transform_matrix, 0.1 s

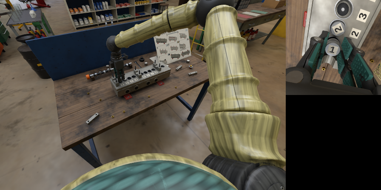R 808 -140 143, 1 0 -100, -99 -14 -1, 29. Base. Camera 124 -31 671, 63 -26 -73, -38 -92 0
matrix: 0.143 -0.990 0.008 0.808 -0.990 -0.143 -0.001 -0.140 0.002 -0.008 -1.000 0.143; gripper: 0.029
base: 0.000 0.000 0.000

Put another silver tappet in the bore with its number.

matrix: 0.143 -0.990 0.010 0.807 -0.990 -0.143 -0.001 -0.139 0.003 -0.010 -1.000 0.139; gripper: 0.023
